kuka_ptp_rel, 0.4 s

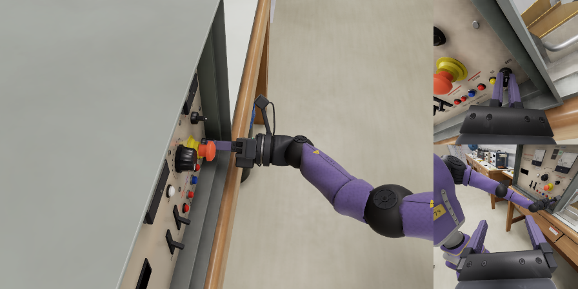R joints 60 35 -25 87 -47 88 -65, 359 -67 1134, -27 95 -12, 94 29 19, 68. L joints 64 31 -63 44 -35 -56 -120, 578 378 974, 71 71 0, 50 -50 -71, 9. Torso joints 355. Camera 101 650 1563, 59 -35 -73, -57 -82 -7

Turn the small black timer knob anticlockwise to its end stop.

R: PTP_REL {A1 0.01, A2 -0.01, A3 0.00, A4 -0.06, A5 0.00, A6 0.02, A7 -0.02}
L: PTP_REL {A1 -0.06, A2 0.10, A3 0.04, A4 0.27, A5 0.11, A6 -0.14, A7 -0.17}
L: GRIP(6.0)
